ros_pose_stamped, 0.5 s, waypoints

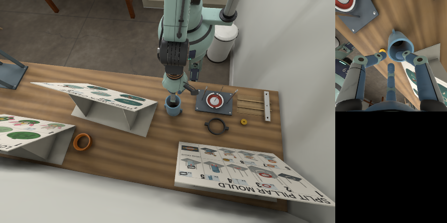R 382 2 137, 1 -1 -100, 49 -87 1, 26, tips 0 -21 146, 19 11 147, -18 10 147. Base. Camera 673 51 731, -32 -11 -94, -16 99 -6
pose: {position: {x: 0.3820, y: 0.0023, z: 0.1368}, orientation: {x: 0.968, y: 0.252, z: 0.006, w: 0.004}}
gripper: {position: 0.0261}
thumb: {thumb_x: 0.0000, thumb_y: -0.0209, thumb_z: 0.1465}
index: {index_x: 0.0185, index_y: 0.0106, index_z: 0.1467}
middle: {middle_x: -0.0182, middle_y: 0.0103, middle_z: 0.1467}
base: {forward: 0.0000, left: 0.0000, turn_left: 0.000}

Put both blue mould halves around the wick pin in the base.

pose: {position: {x: 0.4075, y: -0.0024, z: 0.1424}, orientation: {x: 0.902, y: 0.432, z: 0.001, w: 0.000}}
thumb: {thumb_x: 0.0000, thumb_y: -0.0211, thumb_z: 0.1459}
index: {index_x: 0.0184, index_y: 0.0106, index_z: 0.1468}
middle: {middle_x: -0.0187, middle_y: 0.0105, middle_z: 0.1459}
base: {forward: 0.0000, left: -0.0001, turn_left: 0.000}
